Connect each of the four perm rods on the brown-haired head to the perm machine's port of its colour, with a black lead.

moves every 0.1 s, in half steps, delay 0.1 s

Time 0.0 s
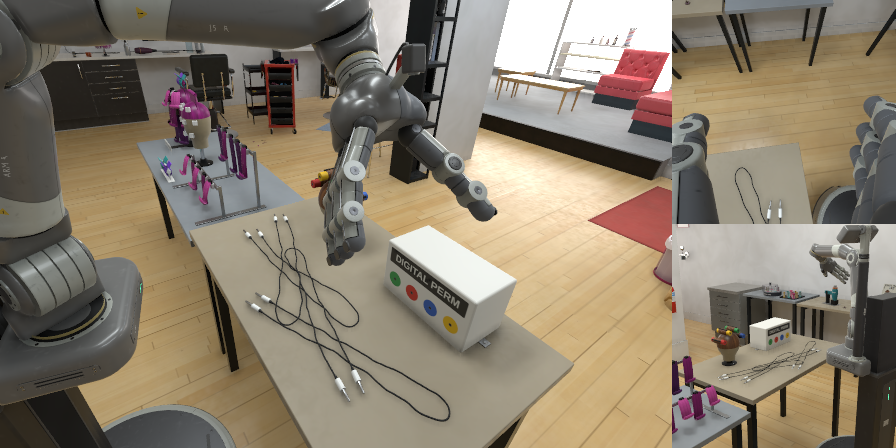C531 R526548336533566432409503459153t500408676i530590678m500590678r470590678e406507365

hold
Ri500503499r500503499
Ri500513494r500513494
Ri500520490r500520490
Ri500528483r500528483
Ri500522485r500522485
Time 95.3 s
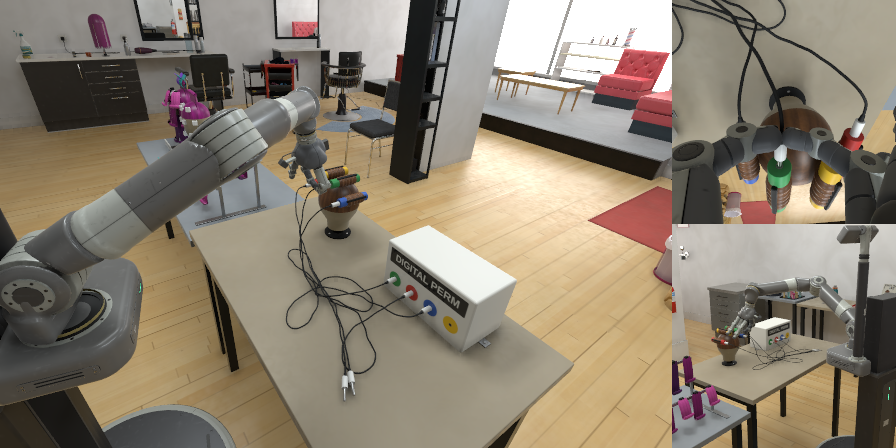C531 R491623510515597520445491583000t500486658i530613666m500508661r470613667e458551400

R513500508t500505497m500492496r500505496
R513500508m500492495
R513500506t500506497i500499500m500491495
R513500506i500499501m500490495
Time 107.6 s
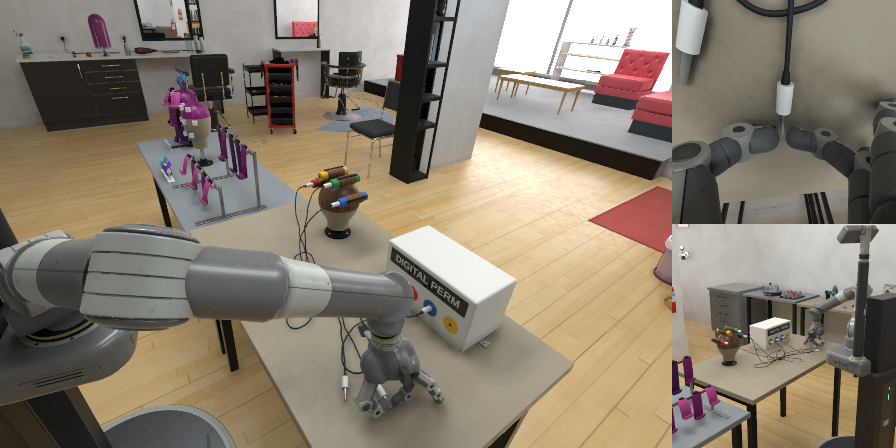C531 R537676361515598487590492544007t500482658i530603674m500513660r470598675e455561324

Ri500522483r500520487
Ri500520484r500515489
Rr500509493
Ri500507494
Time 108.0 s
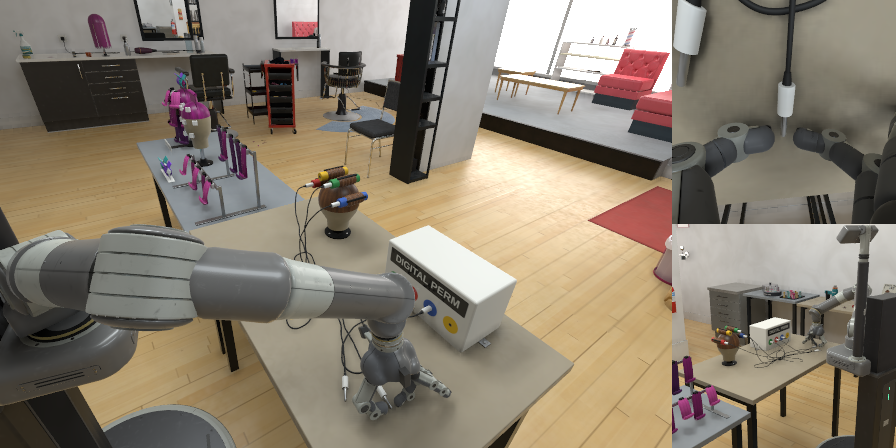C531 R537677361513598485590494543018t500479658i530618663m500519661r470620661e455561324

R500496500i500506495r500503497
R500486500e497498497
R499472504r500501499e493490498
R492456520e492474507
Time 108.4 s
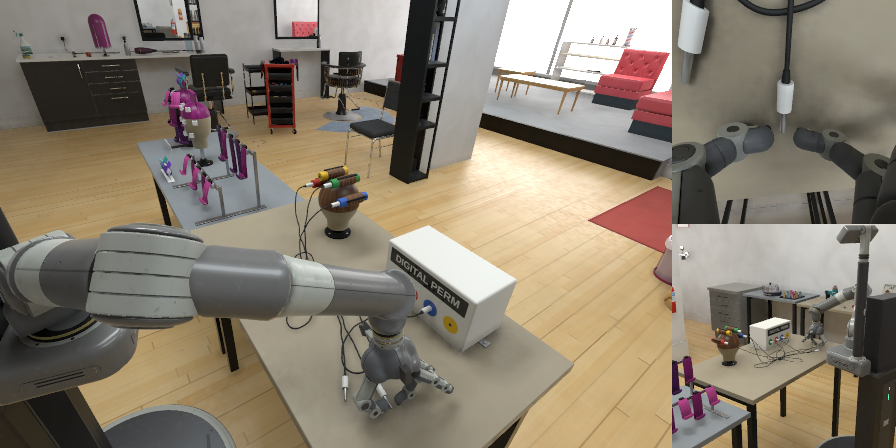C531 R537675361513598485590495543018t500478658i530623658m500519661r470624658e455561324

R484446539e491464516
R478448552e491464522
R477456555e493470523
R480466547e496478518
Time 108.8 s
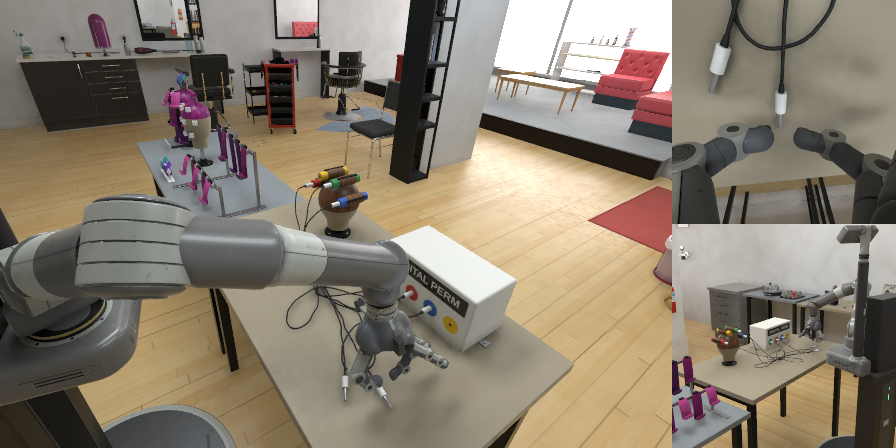C531 R533664370513598485590494543018t500478658i530625657m500519661r470625657e453554327

R488476532
R493490515
hold
hold
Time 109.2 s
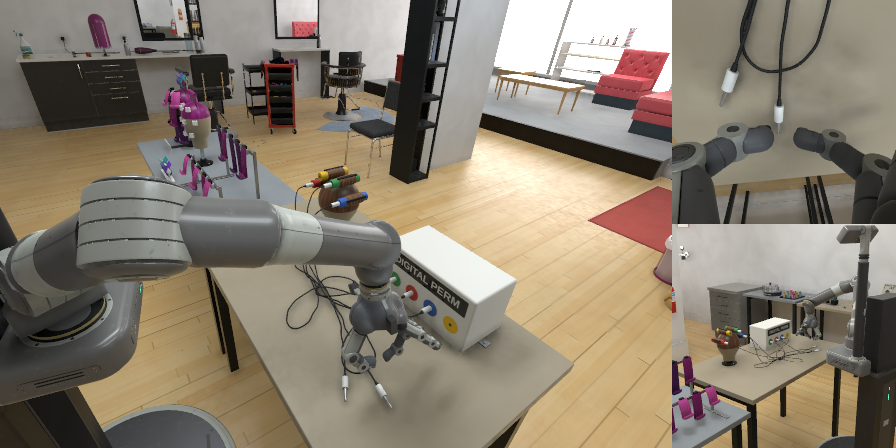C531 R531660375513598485590495543018t500478658i530625657m500519661r470625657e452550330

hold
R500514500500498500500
R500530500500496500500
R500544500500494500500
R498548501500494500500
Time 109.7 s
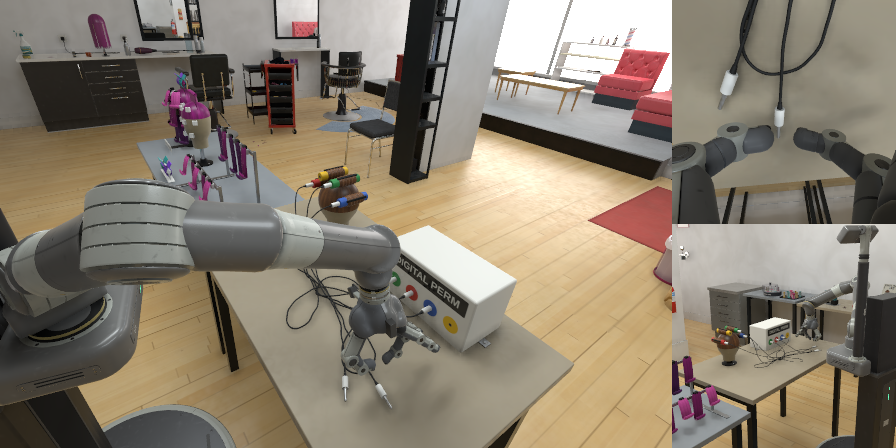C531 R531662375513598485590495544018t500478658i530625657m500519661r470625657e453552330

R498542501500496500500
R500534500e511522494
R499530498500498500500e510522492
R499526498
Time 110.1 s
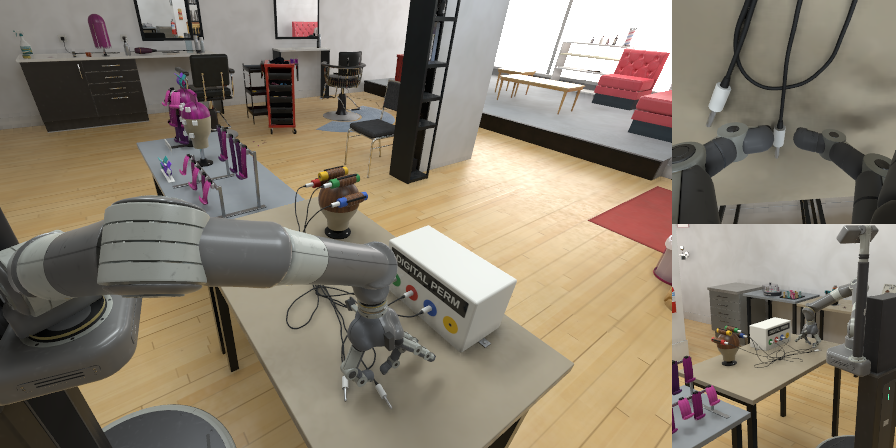C531 R531673376513598485588495547018t500478658i530625657m500519661r470625657e456557330

R500522500
R501516502
R500512500
R500510500
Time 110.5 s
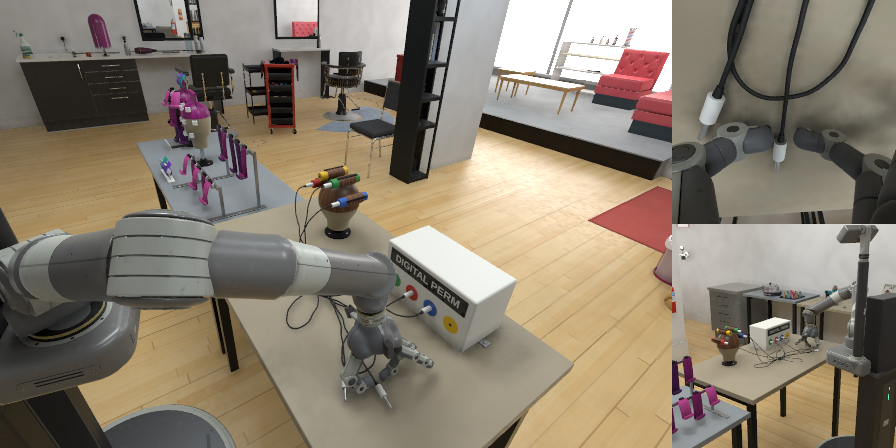C531 R531678375513598485588495547018t500478658i530625657m500519661r470625657e458560329

hold
hold
Rt500504501m500495500
hold
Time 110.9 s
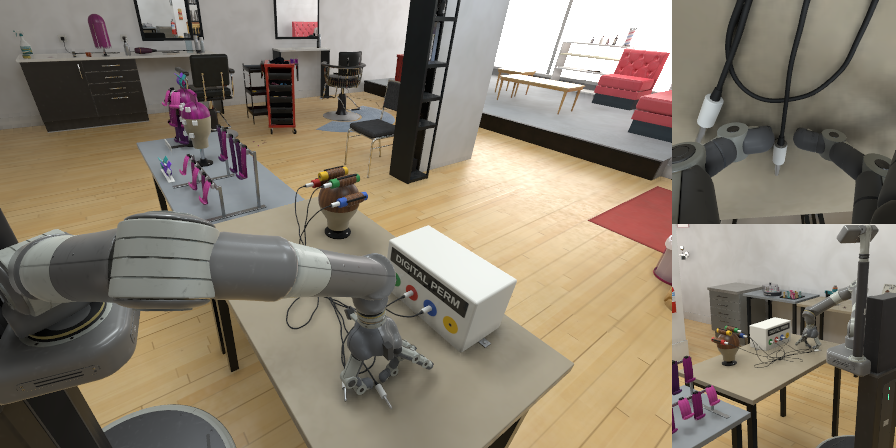C531 R531678375513598486588495547018t500479657i530625657m500519660r470625657e458560329

Rt500504501m500495500
Rt500503501m500495500
Rt500503501m500495500
Rt500503501m500495500
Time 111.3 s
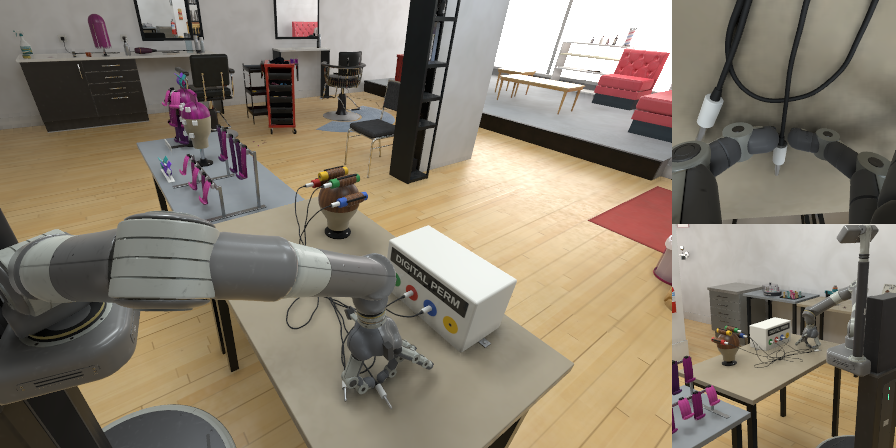C531 R531678375513598486588495547007t500483657i530625657m500513660r470625657e458560329

Rt500503501m500495500
Rt500503501m500496500
Rt500502499m500494497r500499501
Rt500509494i500497503m500483489r500494505
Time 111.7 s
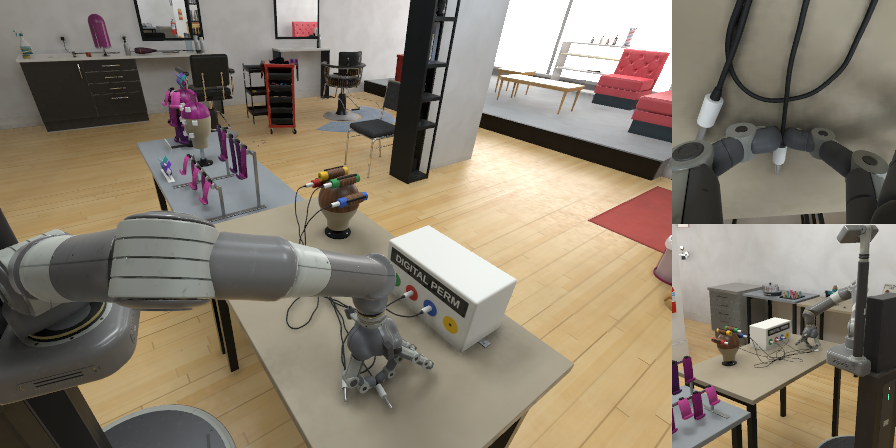C531 R531678375513598486588495547001t500486658i530625657m500509661r470625657e458560329

Rt500516490i500493506m500474481r500493506
Rt500517489i500491508m500472479r500492506
R498498501t500515491i500492506m500476483r500492506
R498490501t500513493i500491507m500479486r500492506
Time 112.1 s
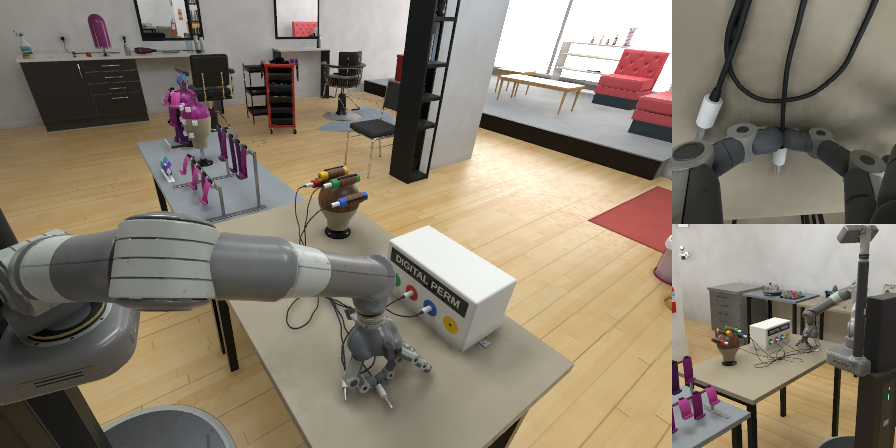C531 R531679375513598486588495547000t500487657i530619662m500507659r470617663e458560329

R498478501t500512493m500481488r500492505
R500466500i500498502r500492505
R502456499t500513492i500499500m500480486r500492505
R500452500t500510494i500498501m500484490r500492505e484478497
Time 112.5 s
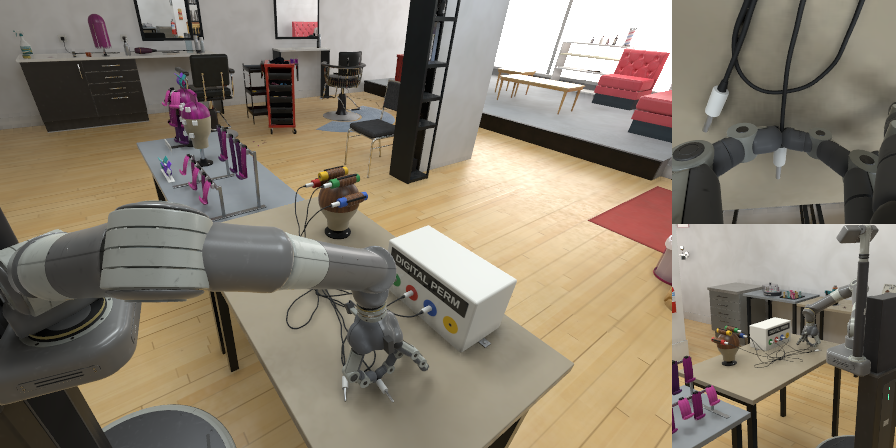C531 R531674376514598486588495547000t500486658i530610669m500507660r470608669e456557330

R500462500t500508496i500497502m500488493r500492505
R500482500t500507496i500494503m500489494r500495503
Rt500506497i500497502m500491495r500499500
R500500500t500504498i500501499m500495497r500504497
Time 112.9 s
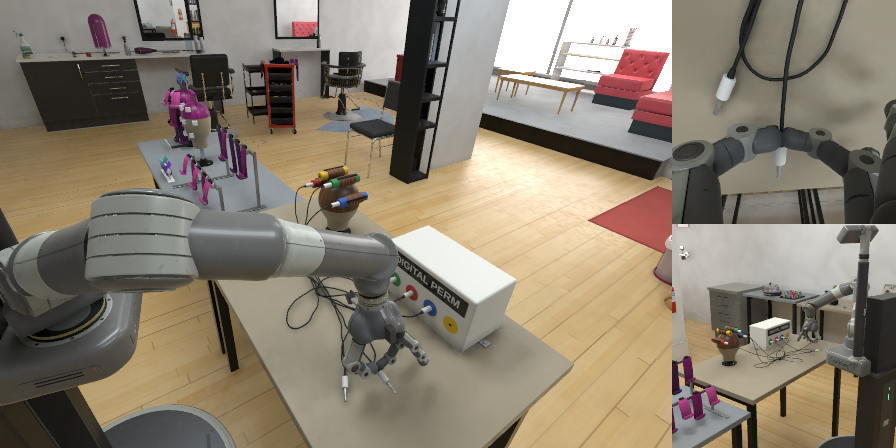C531 R531666376513598486588495547000t500486658i530605671m500507660r470599675e454553329

Ri500503498r500509495
R508488504i500504497r500510494
R518470511i500504497r500508495
R527460516501488502500i500504497r500506496
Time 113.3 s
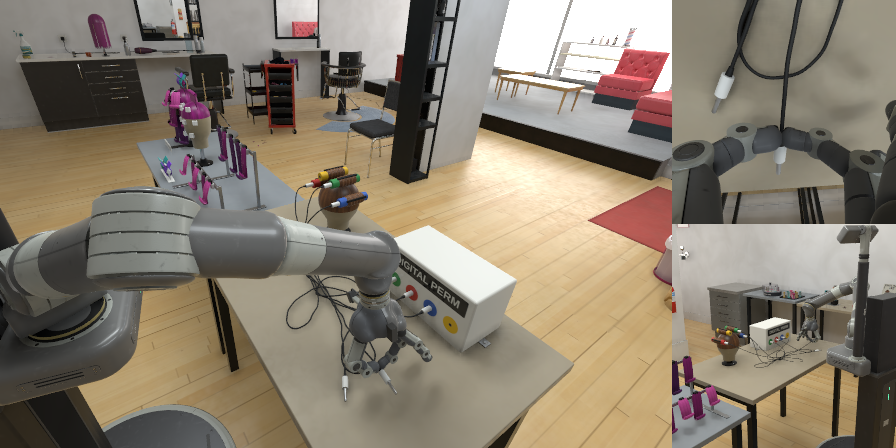C531 R532665376513598486588495547000t500486658i530608669m500507660r470608670e454553330

R532464519502466506500
R531474517503448508500i500503498r500503498e509512501
R531484517503440508500e511520496
R529492517502436506500i500503498r500502498e512522498
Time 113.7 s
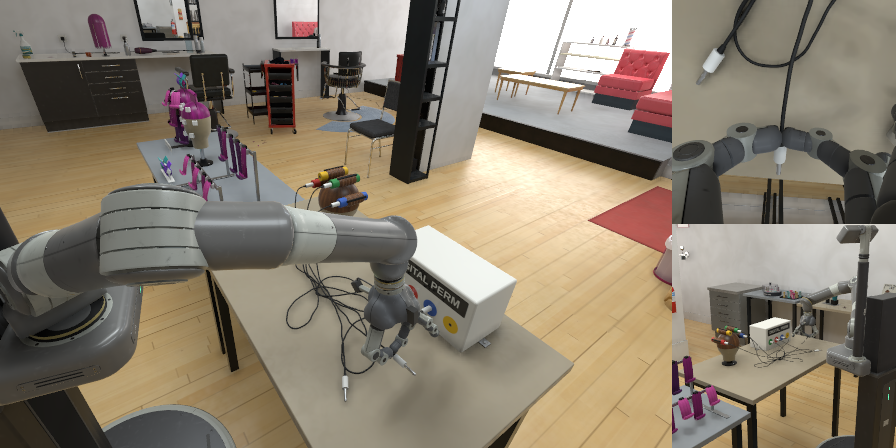C531 R539658380513599491571498570000t500486658i530612667m500507660r470613666e455553332

R528498520504434505500r500502498e513524500
R526502519504436505500i500503498r500503498e515528499
R525506517503436503500
R527510516505436502500r500502499
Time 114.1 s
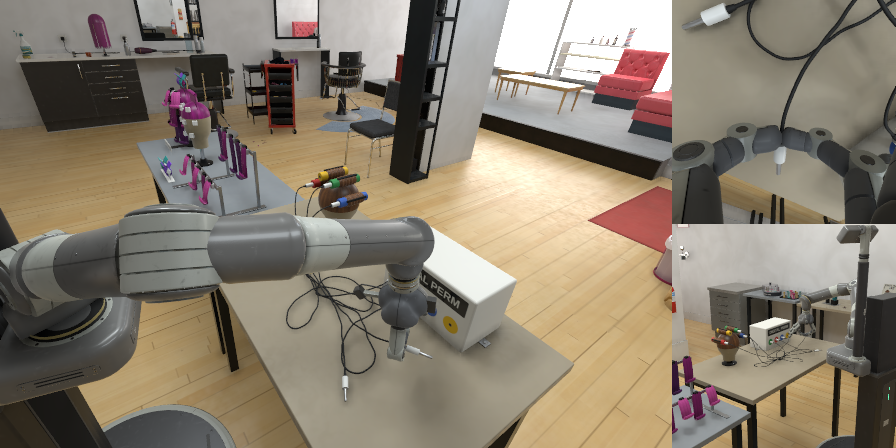C531 R545657384511599499529498596000t500486658i530615665m500507660r470615664e459559332

R525510517504436501500i500501499
R525514517506436500500e517538500
R527514516506436498500e520542504
R529518516506438498500
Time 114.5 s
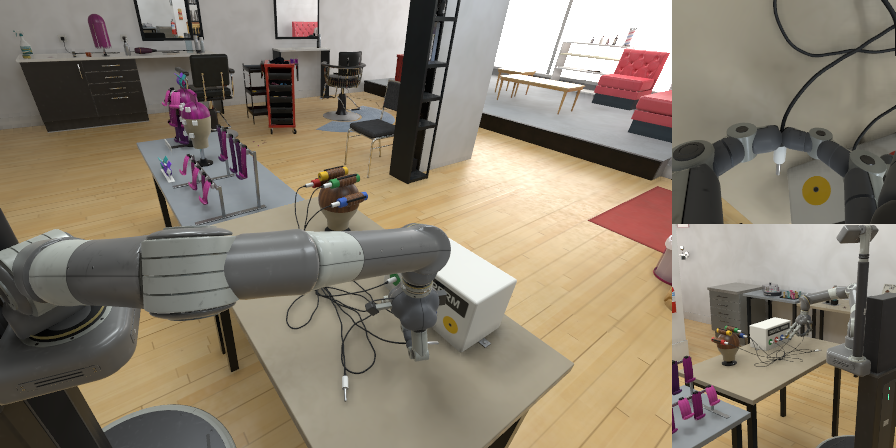C531 R550660388508599508480494598000t500486658i530616664m500507660r470617663e462566333

R528518520505440496500
R531518523505456496500
R536516524503478497500
R528512520
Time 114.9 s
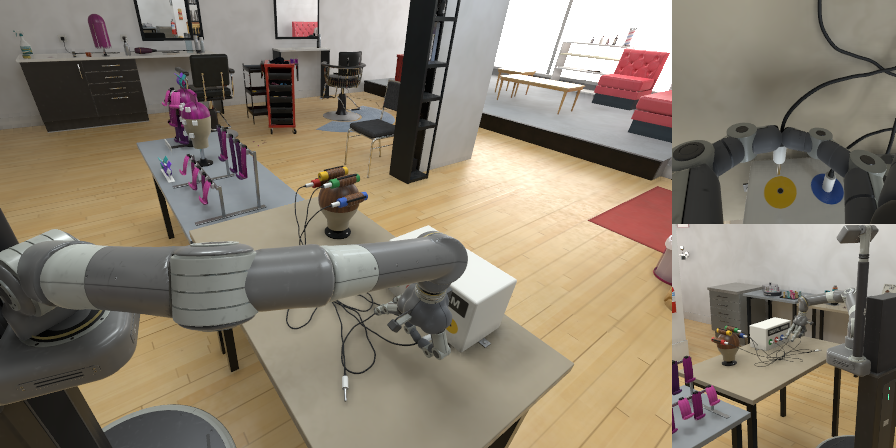C531 R556663392506599514447492584000t500486658i530617663m500507660r470617663e467574337

hold
hold
Ri500499501r500499501
R500500500500500500500i500498501r500498501
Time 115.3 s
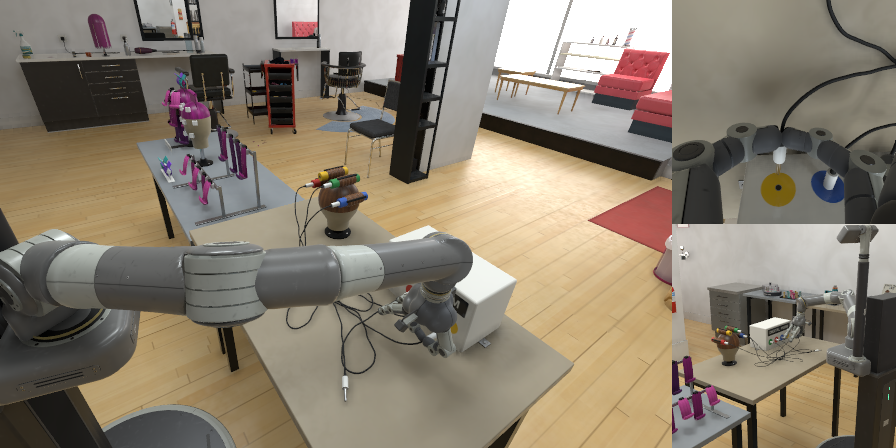C531 R559665395506599514444492583000t500486658i530617663m500507660r470617663e469577341

Ri500498502r500498502
Rr500498501
R503500503501498497500i500499501
R511498509506496492500r500499500
R516498509506498492500
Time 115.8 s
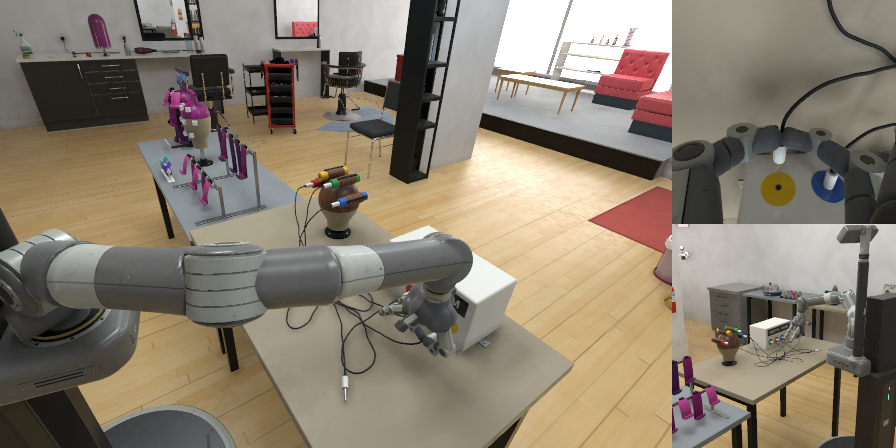C531 R560665395506599515444492582000t500486658i530615665m500507660r470614666e469577341

R515498507i500499500
R511498509502500499500r500500501
R509500507
R508500506
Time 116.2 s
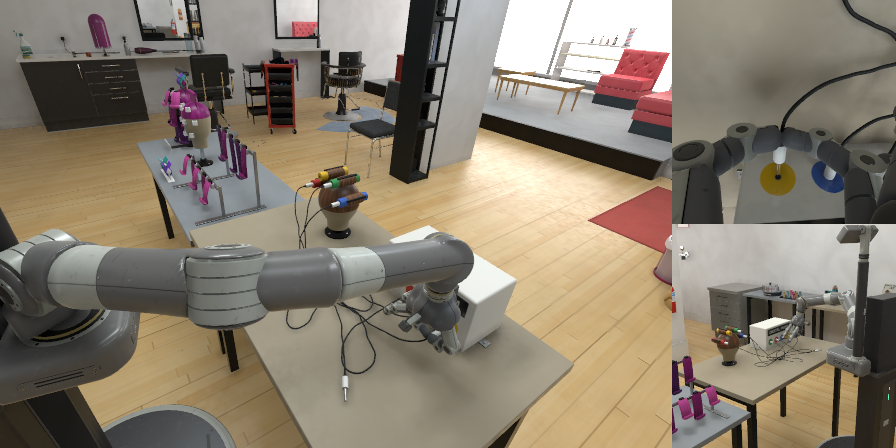C531 R563665397510598517443491582000t500486658i530613666m500507660r470615665e470578341

R508500506r500502498
R508500506r500504497
R511500507
R508500506
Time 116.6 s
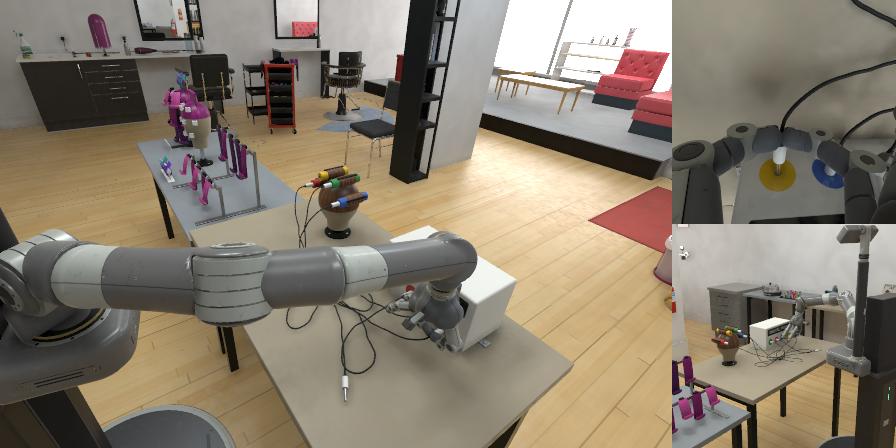C531 R565665398510598518443491581000t500486658i530613666m500507660r470614666e471579344

hold
hold
hold
hold
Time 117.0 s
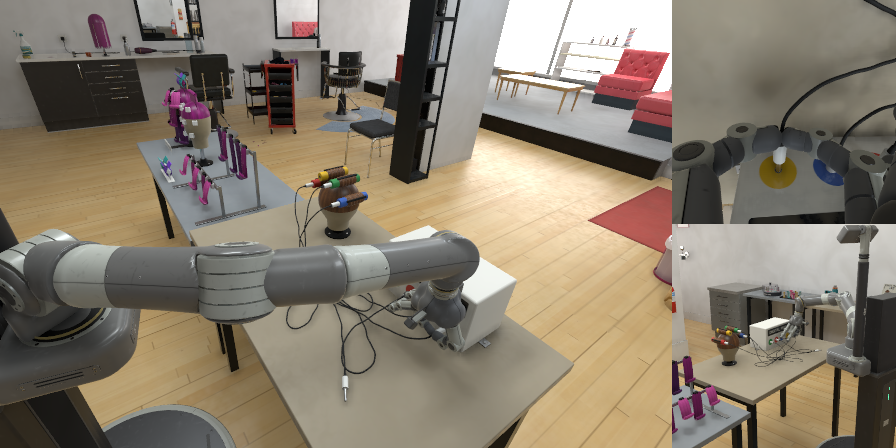C531 R566665399510598518443491582000t500486658i530613666m500507660r470618663e471580345

R505498502501500497500
R508498506502500495500e499508492
R509498507504500494500
R511498507504500494500m500493497
R511500507504500494500t500505497i500500501m500493496r500499500
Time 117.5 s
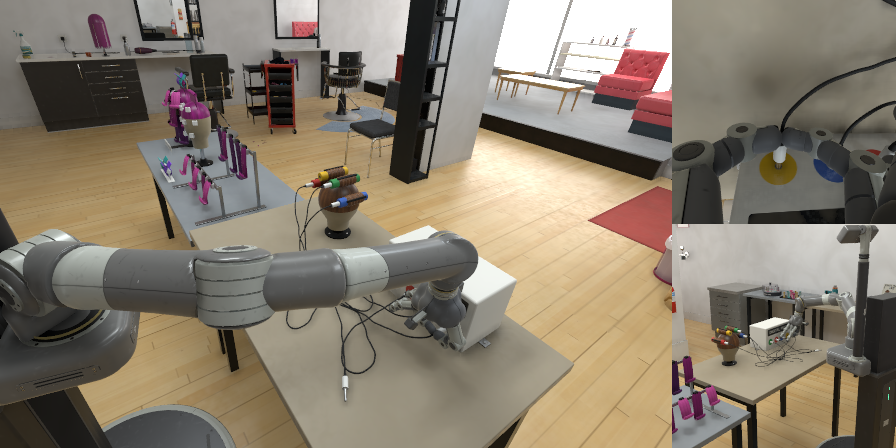C531 R567664400512597519443491581000t500486658i530613666m500508660r470618663e471581344

R510500509504500494500m500492495
R511498509t500506497i500499501m500491495
R512500511501498497500i500499500m500490494r500496503
R510500511t500507496i500500499m500489494
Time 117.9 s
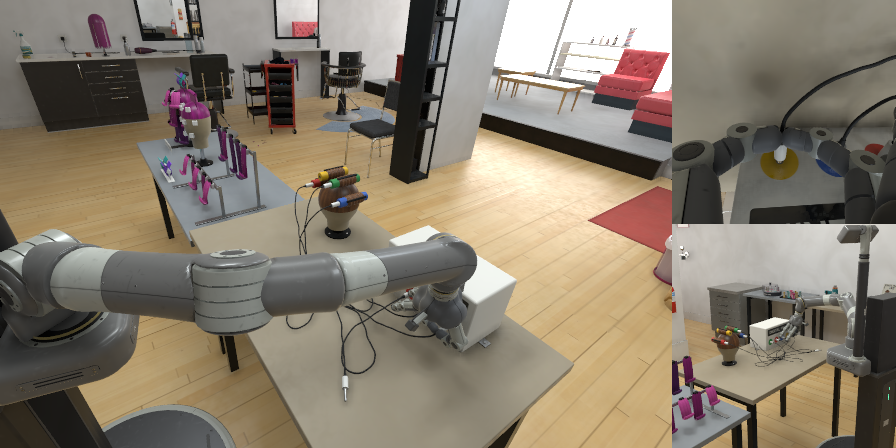C531 R569664400515596522443491581000t500486658i530613666m500508661r470617663e471582343

Ri500499500m500488493r500496503
R504498505t500508496r500497502
hold
Rt500509495i500499501m500486492r500498501
R506498506506496492500
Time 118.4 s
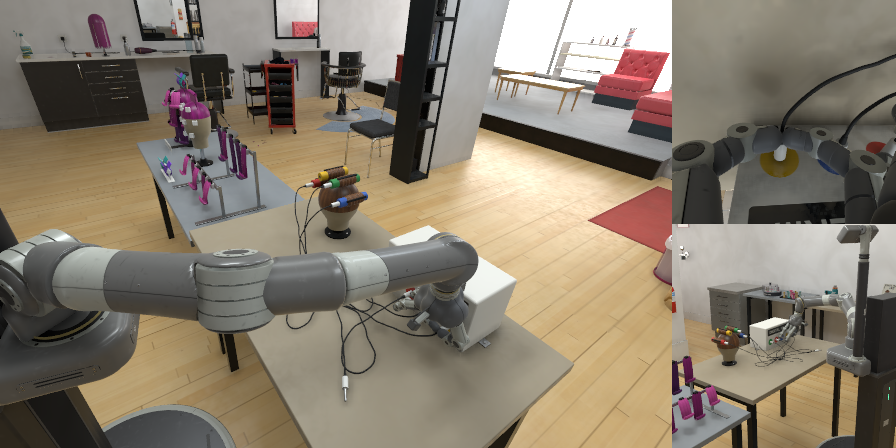C531 R570665401516596522442491581000t500486658i530612666m500508661r470612667e471582343

R511498509510492486500i500498502m500485490r500498501
R511498509507494489500t500510494m500484490r500498501
R513498513i500497502r500498501
Rt500511493m500483489r500498501
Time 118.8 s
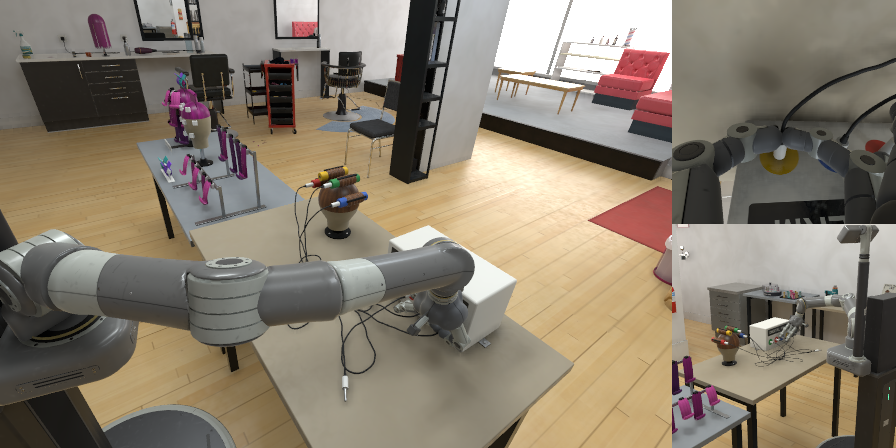C531 R571665402520594526439491579000t500486658i530611668m500508661r470610668e470583339

hold
Rt500512493i500498501m500481488r500498501
hold
Rt500513492i500498501m500480487r500498502
R505498507i500498501m500479486r500498502
R501498502
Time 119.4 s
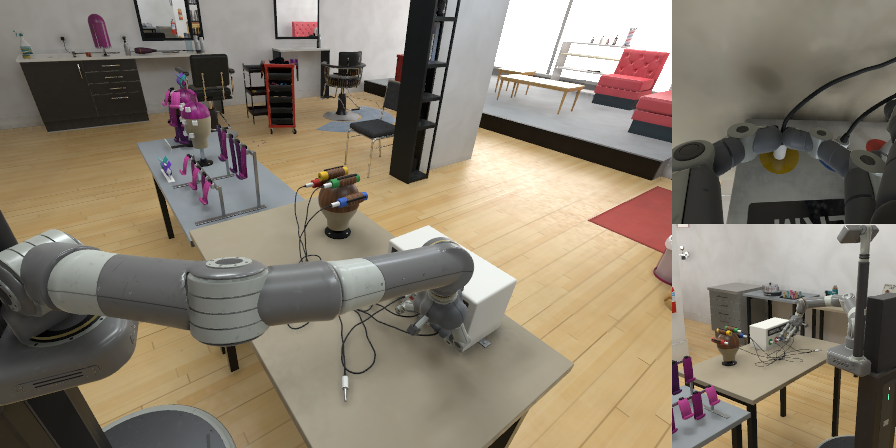C531 R571665402521594526439492579000t500486658i530606670m500508661r470607670e470583339

R498498501t500514491i500497502m500478485r500497502
R496498501
R496498501t500515490i500497502m500477484r500497501
Rt500516490m500476483r500497501
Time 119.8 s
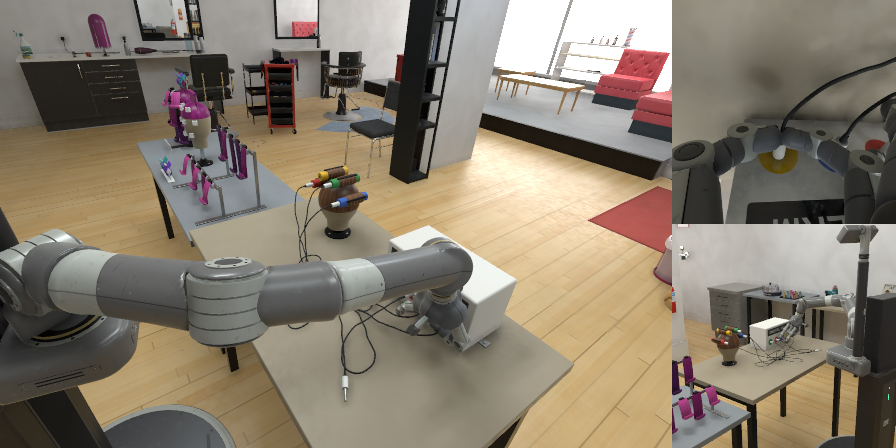C531 R571665402522594526439492579000t500486659i530604672m500508661r470604672e470582338

hold
Rt500517489i500498501m500475482r500498501
Ri500498501m500475481r500499501
R498498501t500512492i500504497m500483487r500505497
Rt500501496i500516490m500499495r500515491
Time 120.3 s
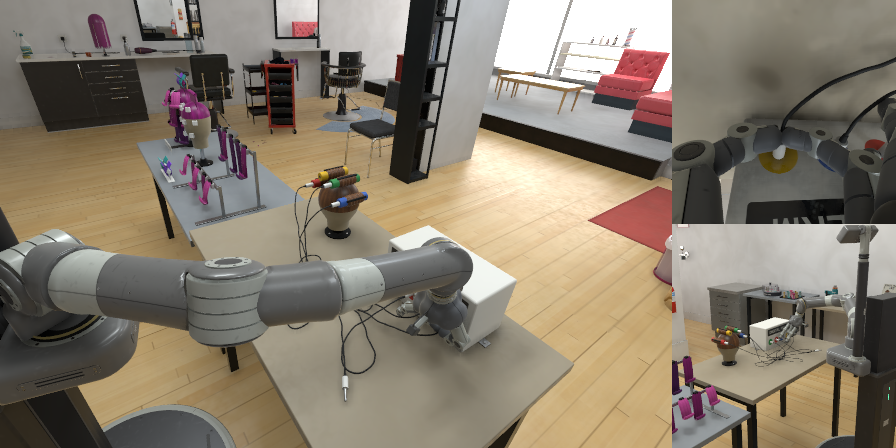C531 R571665402521594526439492579000t500486659i530601673m500507661r470600673e470582338

R500498500t500493499i500520487m500511499r500516490
Rt500492499i500518487m500513499r500516489
R500498500t500492500m500513501r500512490
Rm500505501
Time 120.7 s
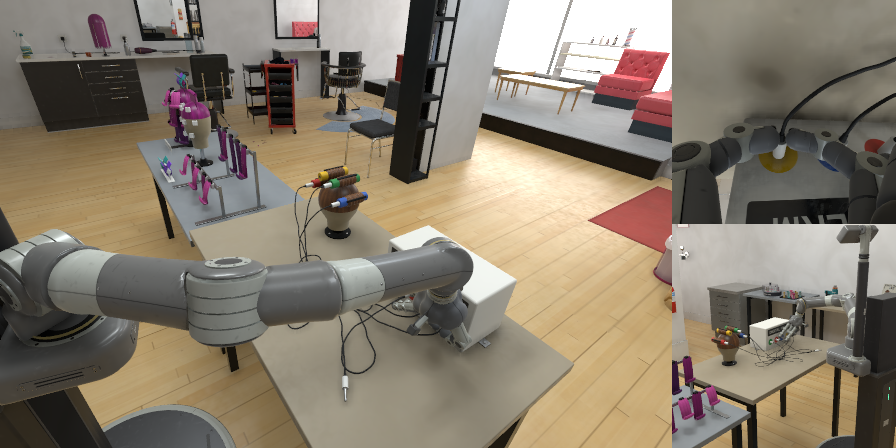C531 R571664402521594526439492579010t500482658i530621661m500515659r470616664e470582339

Rt500499500i500503497
hold
R497498499
R487482492
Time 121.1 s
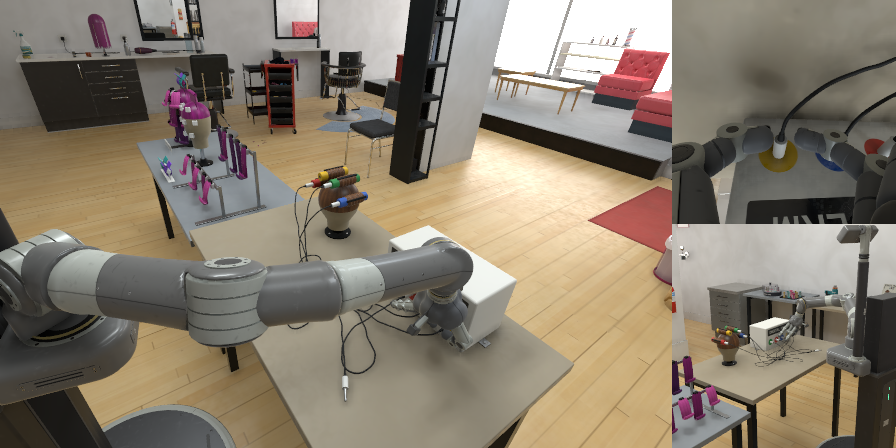C531 R571664402522594527439492578019t500478658i530622659m500520660r470624657e470582338

R473464482501504502500i500504496
R454460471501522504500e468458452
R439468464503542508500e456450441
R435480465505556509500e455444450
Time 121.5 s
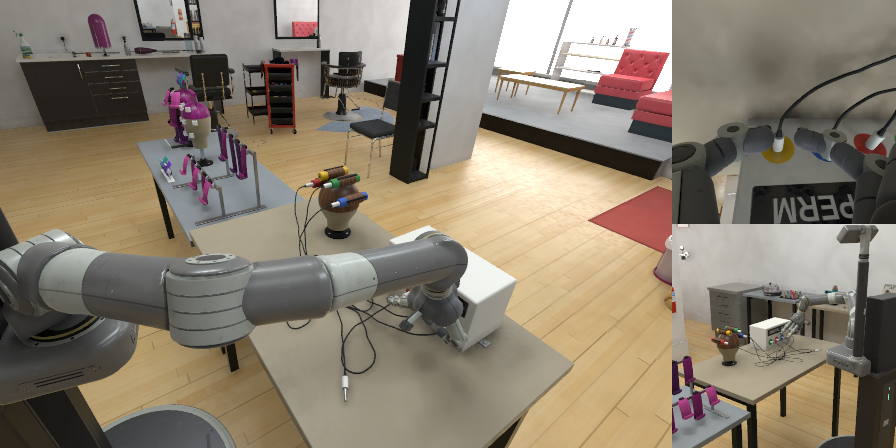C531 R565659398522594525445491583019t500478658i530622659m500520660r470624657e465576332

R442488472505562509500e460448465
R450494477505564509500e467456478
R457498479505564509500e473460488
R459500480508564510500e479464495
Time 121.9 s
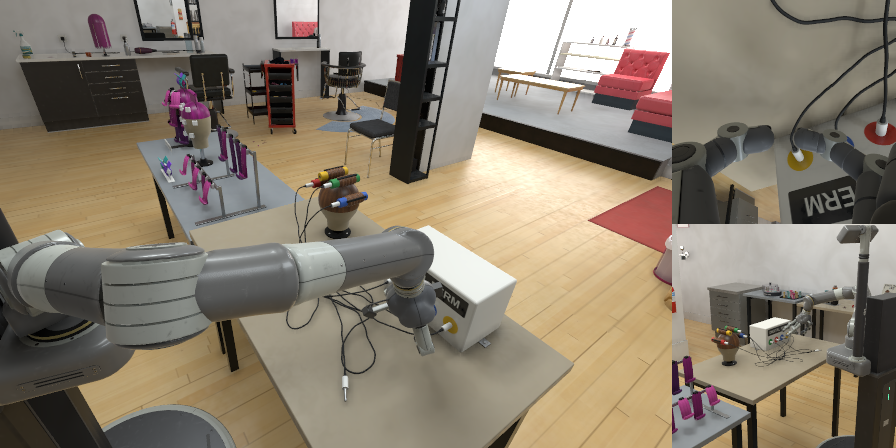C531 R552655392527595518487485598019t500478658i530622659m500520660r470624657e456565323

R461500484506564513500e484468501
R464500487506564513500e490472508
R466498488505562513500e491474511
R466498488503562514500e495476516
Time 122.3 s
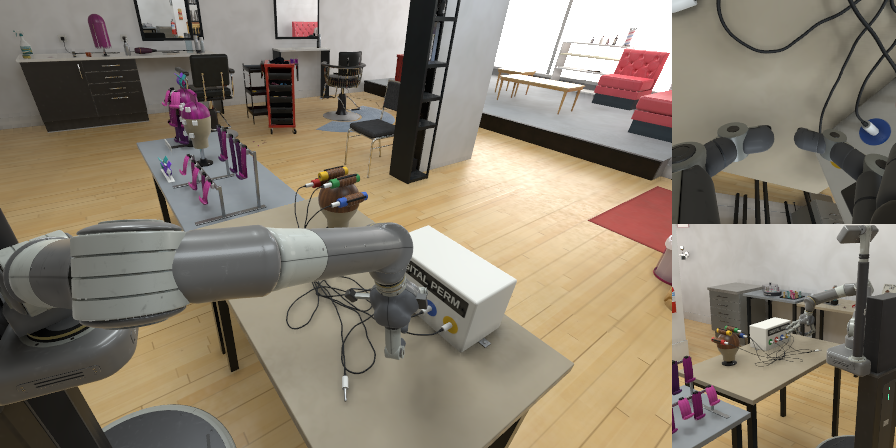C531 R543655388526596509536481591019t500478658i530622659m500520660r470624657e452557323

R467500490503564514500
R470500493503564514500
R470498493501562515500
R470498493498562513500e505486521
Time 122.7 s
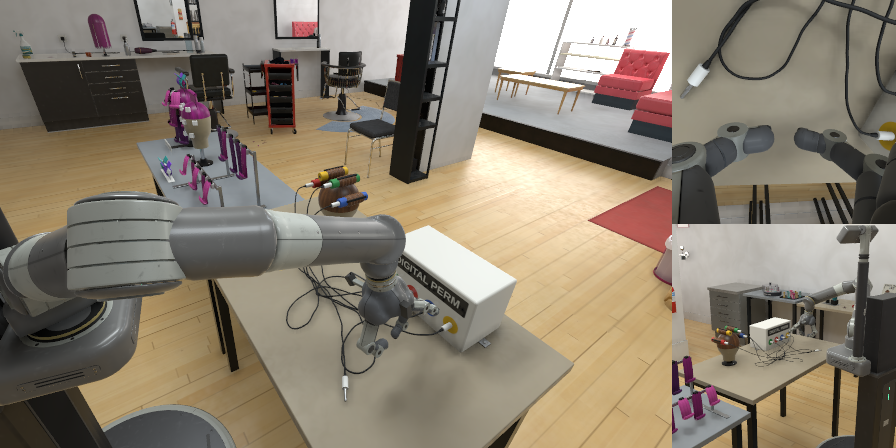C531 R537655385520598501572484567019t500478658i530622659m500520660r470624657e451552327

R468500494496564512500e505490521
R468500494495564510500e507488525
R468498494493562509500e505486526
R466498495492562507500e505486526
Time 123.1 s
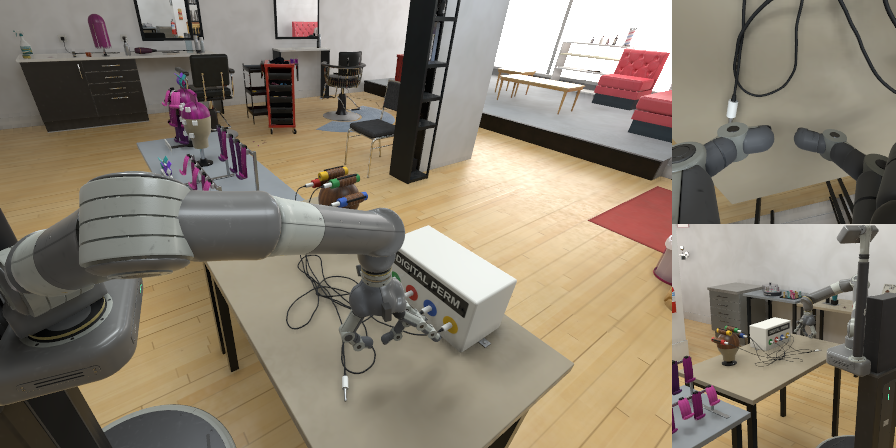C531 R529655383508599492598493519019t500478658i530622659m500520660r470624657e452549331

R466502495491564505500e502488525
R466500493490560501500e501486521
R464500493489552499500e497486516
R459500493494534500500
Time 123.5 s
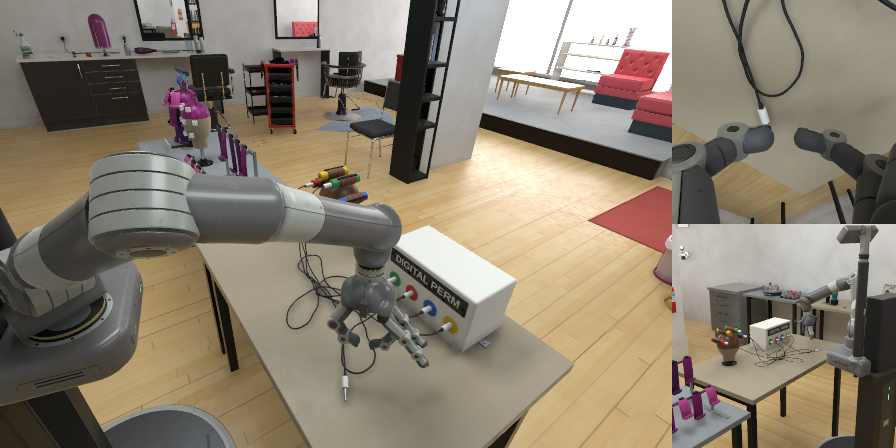C531 R522655382499599483596496472019t500478658i530622659m500520660r470624657e452546336

R457502492496514501500
R473500495
R491500499
hold
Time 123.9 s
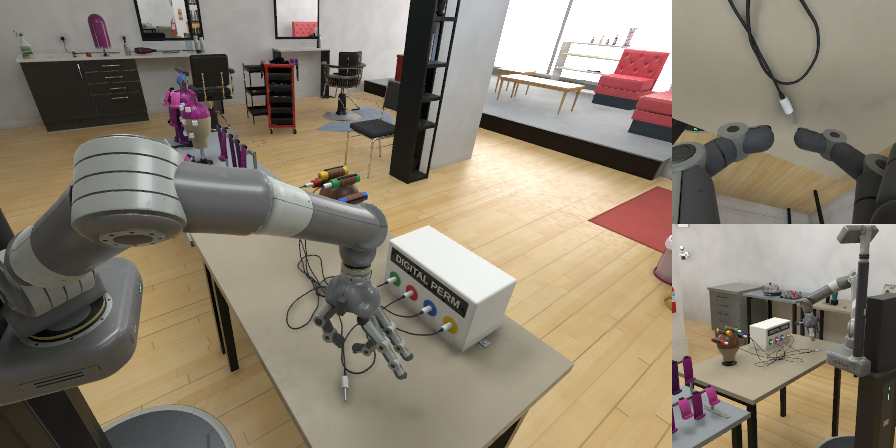C531 R513655380497598480590494457019t500478658i530622659m500520660r470624657e450542336

hold
R500520500
R502542499
R502560499500502500500e523534492
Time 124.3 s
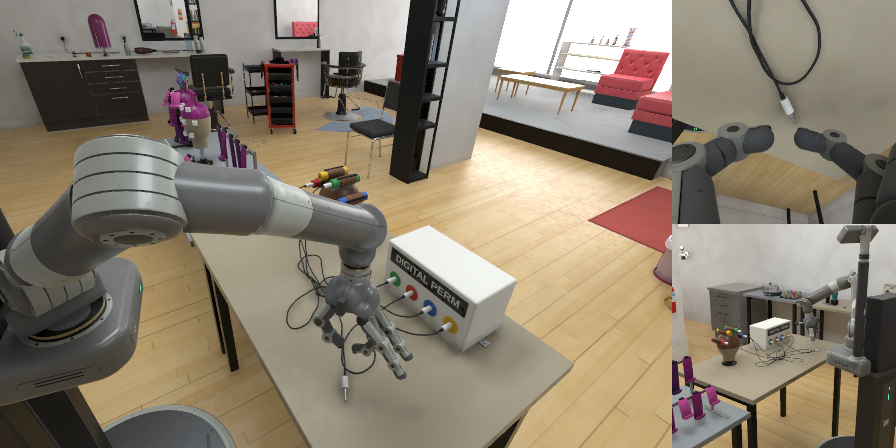C531 R514656380497598480590495458019t500478658i530622659m500520660r470624657e450543336

R500564500e525538492
R499558498e521534495
R500548500
R500536500
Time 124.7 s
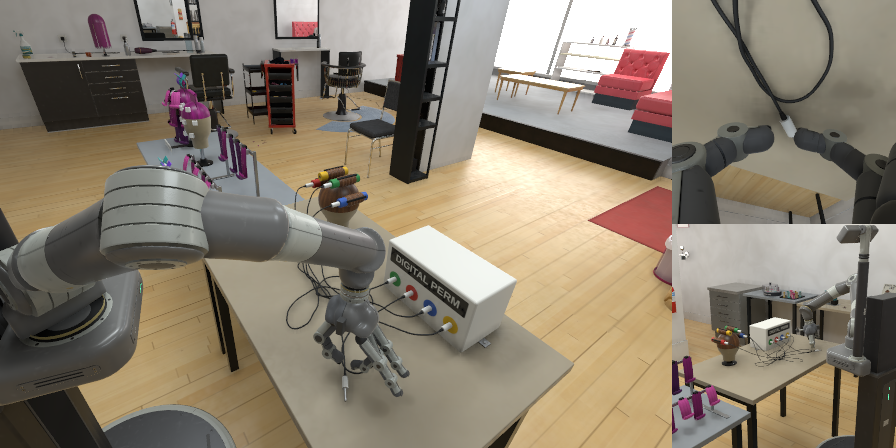C531 R514670380496598480590495457019t500478658i530622659m500520660r470624657e456551335

R500528500
R500522500
R500518500
R500512500
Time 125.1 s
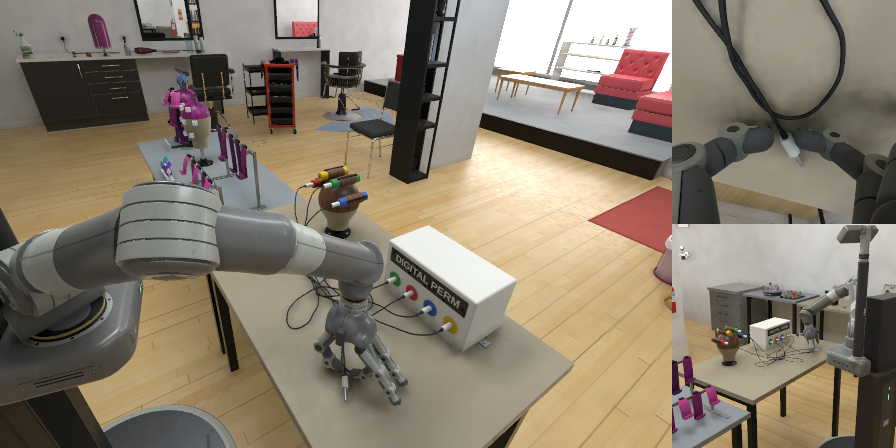C531 R514677380496598480590495457019t500478658i530622659m500520660r470624657e458554336

R500508500
hold
hold
Rt500503501i500503498m500496500
Rt500504501m500495500
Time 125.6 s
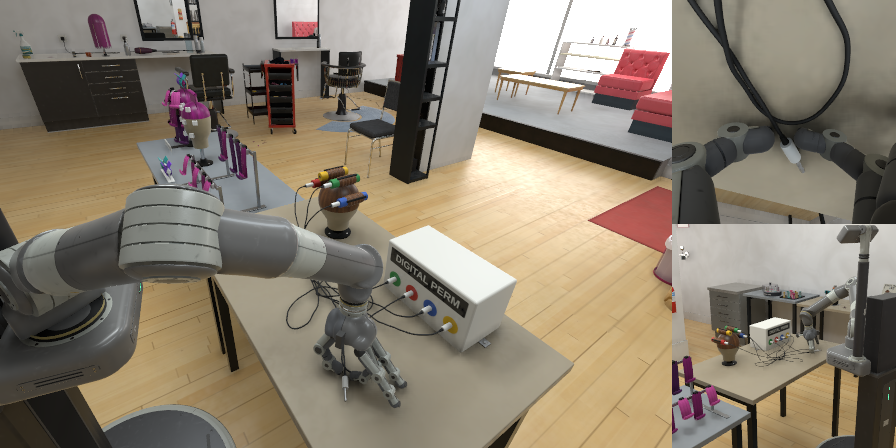C531 R514678380496598481590495457018t500479657i530622659m500520660r470624657e458555336

Rm500495500
Rt500503501m500495500
Rt500503501m500495500
Rm500495500
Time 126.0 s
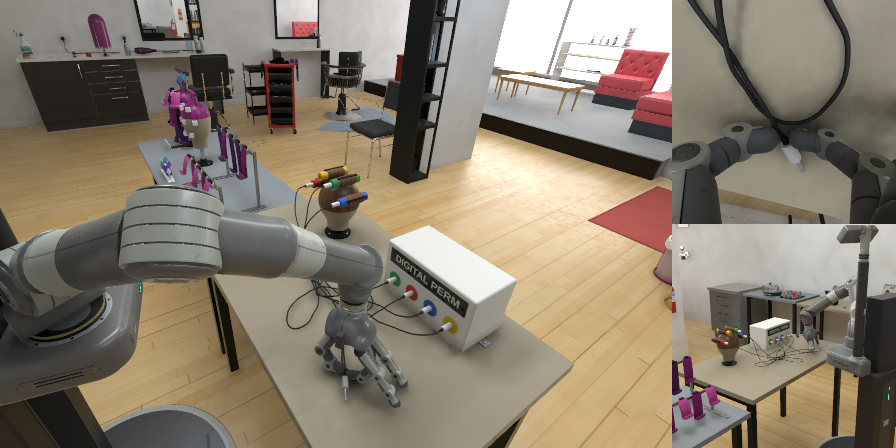C531 R514678380496598481590495457009t500483657i530624657m500515660r470624657e458555336

Rt500503501m500495500
Rt500503501m500495500
Rt500504501m500501500
Rm500501500
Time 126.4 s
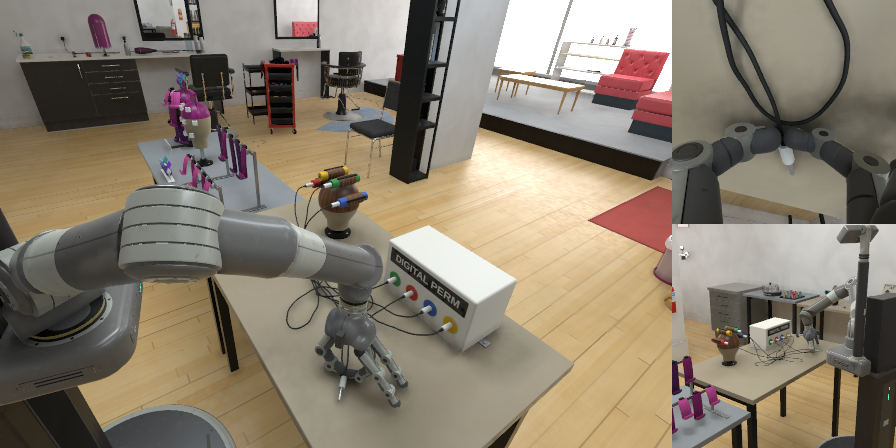C531 R514678380496598481590495457001t500485657i530625657m500510660r470624657e458555336

Rt500502499i500498502m500494497r500499501
R501496497i500496504r500499502
R499486498i500495505r500498502
R500472500r500496504
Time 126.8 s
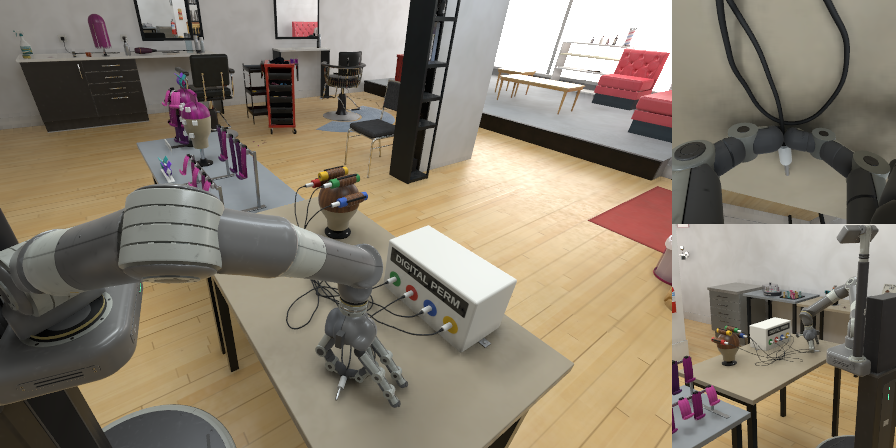C531 R514678380496598481590495457000t500487658i530624658m500510660r470624657e458555336

R501460502i500499501r500494505
R500452500i500499500m500495497r500493505e484476495
R498454501t500503498i500499501
R500470500r500496503
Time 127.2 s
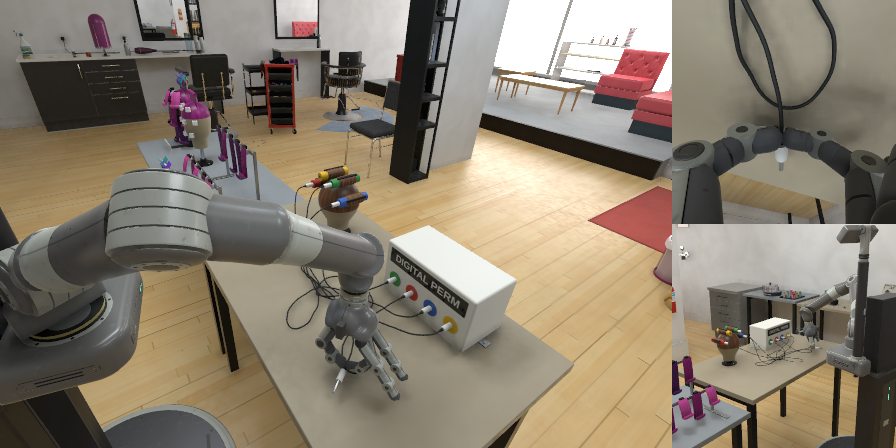C531 R514670380496598480590495457000t500486658i530620661m500508660r470618662e455550335

R501490502i500496503r500498502
Ri500499501
hold
R499498503i500499500
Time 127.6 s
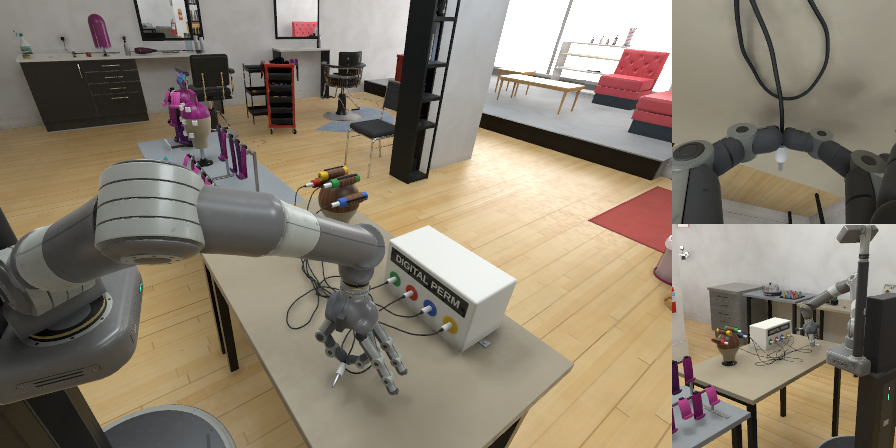C531 R514666380496598480590495457000t500486658i530617664m500508660r470615665e454548336

R490490520i500499500
R479478543502498499500
R468468566504486499500i500497502e491480516
R460462579508472499500e487478511
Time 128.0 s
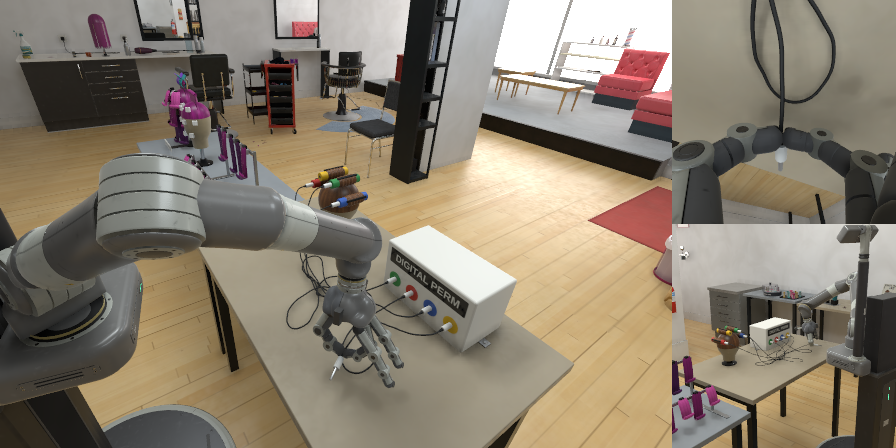C531 R512664385497598481590495457000t500486658i530617663m500508660r470614666e454546337

R457460585511460496500e482474502
R455460585514454493500i500499501
R457464583518452490500i500501500
R460466579516452486500i500501499r500501499e476480487
